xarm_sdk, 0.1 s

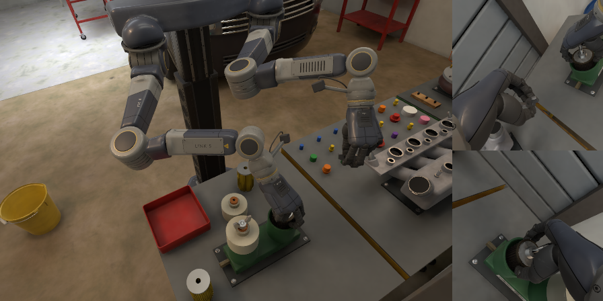R 599 -57 971, 0 0 -100, 97 25 0, 50, tips 16 13 124, 24 78 125, 6 79 125, -10 40 60, -21 39 54. L 598 132 1088, 0 0 -100, -88 47 0, 12, tips 14 -32 124, 24 -58 125, 6 -60 125, -10 -43 56, -22 -42 50. Base. Camera 880 -346 1622, -63 29 -72, 47 88 -6
right.set_servo_cartesian([599.3, -57.3, 970.7, 179.7, 0.0, 104.6])
right.set_gripper_position(442)
right.move_thumb(15.6, 13.1, 124.2)
right.move_index(23.6, 77.5, 125.2)
right.move_middle(5.9, 78.6, 125.2)
right.move_ring(-9.5, 40.0, 59.6)
right.move_little(-20.9, 39.5, 54.0)
left.set_servo_cartesian([597.8, 131.8, 1088.3, 179.9, 0.0, -118.1])
left.set_gripper_position(104)
left.move_thumb(13.9, -32.3, 123.8)
left.move_index(23.5, -58.3, 125.1)
left.move_middle(5.7, -59.9, 125.3)
left.move_ring(-10.2, -43.2, 55.9)
left.move_little(-21.9, -41.9, 50.5)
base.move(0.0, 0.0, 0.0)

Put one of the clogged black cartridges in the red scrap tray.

right.set_servo_cartesian([599.7, -57.8, 987.8, 179.8, 0.0, 104.6])
right.set_gripper_position(310)
right.move_thumb(16.5, 31.4, 122.0)
right.move_index(22.6, 69.6, 124.1)
right.move_middle(5.9, 69.6, 123.7)
right.move_ring(-9.5, 41.0, 56.6)
right.move_little(-20.9, 40.5, 52.0)
left.set_servo_cartesian([598.2, 131.6, 1088.3, 179.9, 0.0, -118.1])
left.set_gripper_position(0)
left.move_thumb(15.2, -42.3, 120.8)
left.move_index(22.8, -54.2, 123.7)
left.move_middle(5.5, -53.3, 122.6)
left.move_ring(-10.5, -42.6, 55.7)
left.move_little(-21.2, -41.0, 50.9)
base.move(-0.1, -0.1, 0.0)
